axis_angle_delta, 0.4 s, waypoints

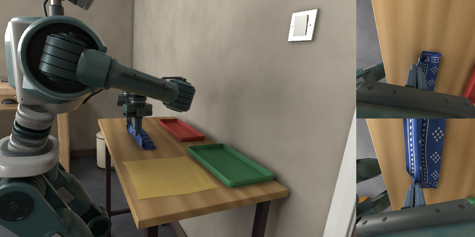R 305 107 67, 1 -1 -100, 99 14 1, 2. L 313 299 69, 0 1 -100, 97 -22 0, 2. Base. Camera 54 -825 376, 41 88 -24, 91 -40 7

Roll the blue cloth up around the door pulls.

right position: 3.3 -0.2 0.3; rotation: 0.00 -0.02 -1.00 15.5; gripper: 0.4
left position: 3.5 -0.1 0.2; rotation: 0.03 0.00 1.00 15.9; gripper: 0.4
base: 0.0 0.0 0.0
